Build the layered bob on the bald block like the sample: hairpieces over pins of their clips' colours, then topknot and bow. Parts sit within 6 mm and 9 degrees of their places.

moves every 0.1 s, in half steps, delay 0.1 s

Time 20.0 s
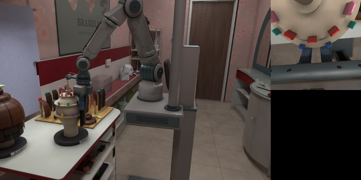C515 R432591493493600501527501596018e492465503

R500516500
hold
hold
R500500500
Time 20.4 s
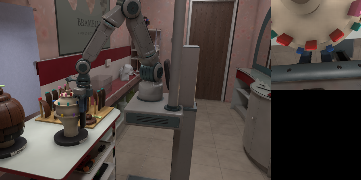C515 R432594493493600501527500596018e490466502

hold
R500500500500500500510
R500500500500500500507
hold
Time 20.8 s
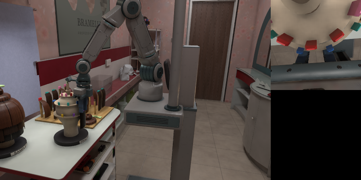C515 R432594493493600501527501596028e490466502

hold
hold
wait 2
R517482498
R534466501500500500504
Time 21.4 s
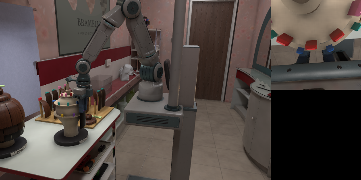C515 R432593493493600501527501596025e490466502

R543466534
R533482573
R506496599
R480502604
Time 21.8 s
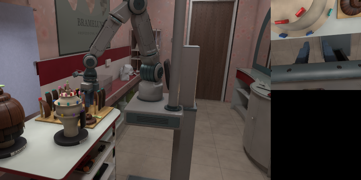C515 R439588504493600501527501596029e497460512

R459504602
R445504596
R438508592
R437514590
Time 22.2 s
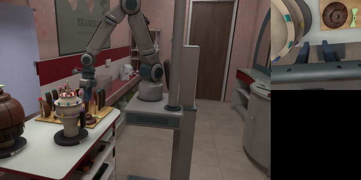C515 R431589522493600501527501596029e491461517

R435520589
R434522590500500500500
R435522589
R435520589e433536528
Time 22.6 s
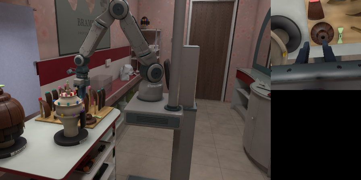C515 R418593541494600501527500596029e478466522

R434522587500500500500e434540529
R438524583
R451524568
R469522546500500500500
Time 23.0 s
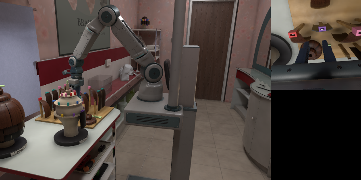C515 R406597559494600501527500596029e464474529

R484512521
R494506505
R500500500
hold
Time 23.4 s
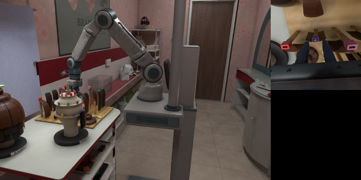C515 R403600563494600501527500596029e460478533

R500502500
R501516499
R501532499
R501534499
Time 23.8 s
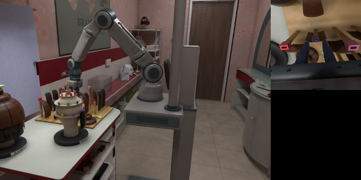C515 R403602563494600501527500596029e459478533

R500522500
hold
R501502501
R500502500500498500484
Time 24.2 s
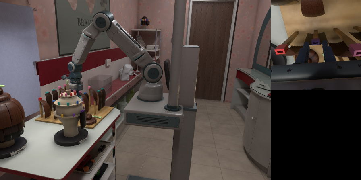C515 R403606563494600502527500596029e456480533

hold
hold
hold
hold
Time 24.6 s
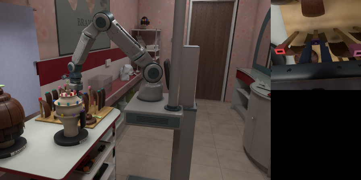C515 R403606563494600502526500597018e456480533

R500502500500500500493
R500502500500500500504
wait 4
R500484500
R501462499
R503428500
R506406500
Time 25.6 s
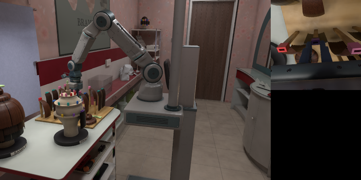C515 R403602563494600502526500597018e458479533

R503392500
R503392497
R510400485499494499500
R523416470500488500500
